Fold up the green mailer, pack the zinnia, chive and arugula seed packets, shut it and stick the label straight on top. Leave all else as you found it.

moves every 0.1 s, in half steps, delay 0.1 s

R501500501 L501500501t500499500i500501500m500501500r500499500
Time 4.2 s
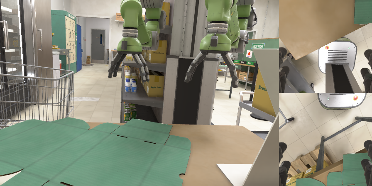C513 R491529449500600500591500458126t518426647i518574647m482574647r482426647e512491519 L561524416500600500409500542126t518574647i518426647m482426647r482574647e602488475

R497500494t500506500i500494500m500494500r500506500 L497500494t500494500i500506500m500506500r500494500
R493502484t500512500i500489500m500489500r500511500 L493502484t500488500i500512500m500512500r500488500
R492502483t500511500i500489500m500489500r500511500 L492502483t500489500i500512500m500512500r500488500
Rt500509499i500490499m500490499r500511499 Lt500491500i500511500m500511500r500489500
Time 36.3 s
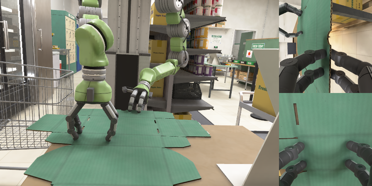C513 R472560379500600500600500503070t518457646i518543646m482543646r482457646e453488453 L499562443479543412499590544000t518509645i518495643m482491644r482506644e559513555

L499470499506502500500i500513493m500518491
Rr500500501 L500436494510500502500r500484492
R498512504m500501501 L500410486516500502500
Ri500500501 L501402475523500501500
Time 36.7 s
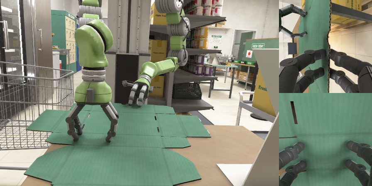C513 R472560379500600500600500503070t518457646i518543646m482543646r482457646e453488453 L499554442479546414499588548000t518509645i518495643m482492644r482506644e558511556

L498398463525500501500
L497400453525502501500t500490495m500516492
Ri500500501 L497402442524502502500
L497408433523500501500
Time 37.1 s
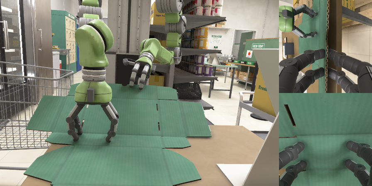C513 R473560379500600499600500503070t518457646i518543646m482542647r482457646e453488453 L499534434478561423498578562000t518508644i518494644m482493644r482507644e548508551

L499420429520500501500
L499432429518502499500t500492496i500516492m500515492r500483491
Ri500501502m500502501 L499446432517502500500
Rr500500501 L500460445511500500500i500517491r500483491
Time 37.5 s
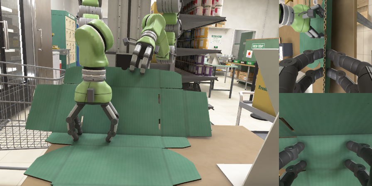C513 R473560378500600500600500503069t518457646i518543646m482542647r482457647e453488453 L500519420478571433498568573000t518507644i518493644m482494644r482508644e536507531

L499494493494500500500m500514493
L495526544479500498500
Ri500501501 L494554578475500499500i500518490
L494568583477502499500
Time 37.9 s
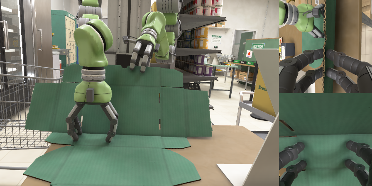C513 R472560378500600500600500503070t518457646i518543647m482543647r482457647e453488453 L500520420479568429498572569000t518507644i518493644m482494644r482508644e536507528

Rm500502499 L497580578480502499500
R498510507 L497586569482502498500
R498484507i500502500m500501499r500501500 L498594559483500500500
R498454510m500499500 L499600551483500500500i499515492
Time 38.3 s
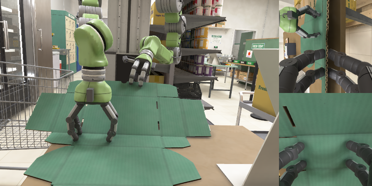C513 R472559379500600500600500503070t518457646i518543648m482544647r482457647e453488453 L499539436479556420498582558000t518508644i518495643m482494644r482507644e550508553

R501436530i500500499 L499600540484500498500
R497442561 L499596531486502500500
R495472588 L497582520i499512494m499514493
R492502596 L498566513
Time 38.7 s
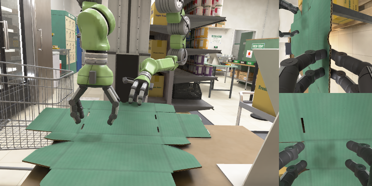C513 R472548389500600499600500503070t518457646i518543647m482543647r482457647e452495464 L499558442478548415499587550000t518510645i518496643m482493644r482507644e557510556

R491538580 L498538504
R493556556
R496560528 L499506501
R498550510 L500502500t501487494i499511494r499483491
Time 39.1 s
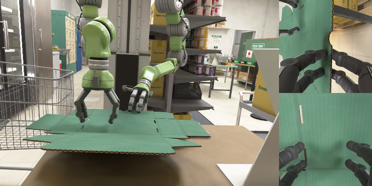C513 R471558402499600500600501503070t518457646i518543647m482543647r482457647e449503475 L499562443479548415499587549000t518511646i518496643m482492644r482507644e557512555

R499528501 L500494500514500500500
L500486497525498501500
L502474493535498502500
R498514504 L500464489541500502500
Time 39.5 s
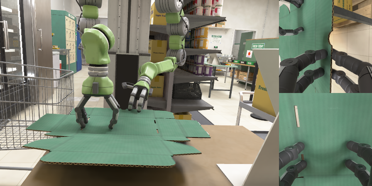C513 R471560401501600499600499503070t519457646i518543646m482543646r482458647e449504475 L499561442479556420499582558000t519511646i518496643m482491644r482507645e555511555

Ri500499501r500499500 L499458482541502502500
L498456474541502502500
L497458467541500502500
L497460462541500502500i499510495m499513494r499482490
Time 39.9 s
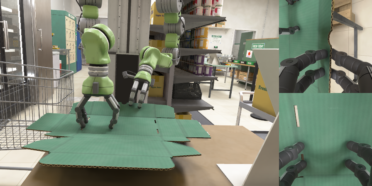C513 R471560401501600500600499503070t519457646i518543646m482543646r482457647e449504475 L499554439478576439498562579000t519510646i518496642m482493644r482508644e546510549

Rt500500501 L498466455541500502500
Ri500500502 L498472449540500501500
L498478449540500501500
L498484449540500501500i499512494
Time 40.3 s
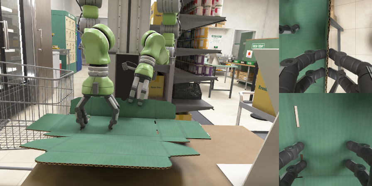C513 R471560401501600499600499503070t519456647i518542646m482542646r482457647e449504475 L499550432477590464498536593000t519509645i518495643m482494644r482508644e536509529

L500492450540500501500
Ri500501501r500502499 L500498453540500501500
Ri500498500m500498500r500501499 L498506458540500501500
Rt500504499i500492499m500493499r500507499 L498512460540500501500t500491495i500515492r500483491
